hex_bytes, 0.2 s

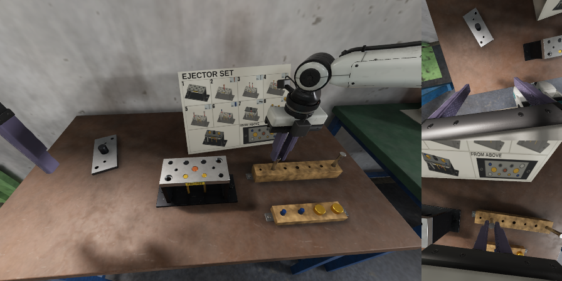R 208 399 335, 0 100 0, 100 0 7, 17. L -374 258 193, 0 100 0, 100 0 0, 128. Base. Camera 507, 0 71 71, 100 0 0

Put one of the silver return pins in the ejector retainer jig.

8007FF700800800800FF1800800800800800800000800800800
